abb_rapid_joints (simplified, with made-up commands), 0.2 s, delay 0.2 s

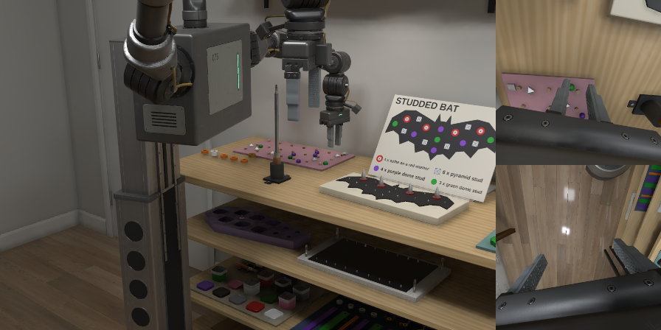R joints -27 142 34 98 -77 44 131, 476 -416 451, 0 0 -100, 0 100 0, 110. L joints 98 99 -114 108 -75 -6 -109, 264 623 101, 0 0 -100, -45 -89 0, 27. Torso joints 781. Base. Camera 804 -1465 679, -37 88 -29, 92 38 -2
T_ROB_R: MoveAbsJ [-26.8,142.2,33.8,97.7,-77.0,43.6,130.7], v10, fine, tool0;
T_ROB_R: g_MoveTo 110.0;
T_ROB_L: MoveAbsJ [98.3,99.1,-114.2,107.6,-75.1,-5.8,-108.8], v10, fine, tool0;
T_ROB_L: g_MoveTo 27.3;
Set_torso [781.3];
Set_base [0.0,0.0,0.0];

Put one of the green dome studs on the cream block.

T_ROB_R: MoveAbsJ [-26.9,142.2,33.8,97.6,-76.9,43.5,130.7], v10, fine, tool0;
T_ROB_L: MoveAbsJ [91.9,102.5,-116.6,103.4,-66.1,-5.9,-108.9], v150, fine, tool0;
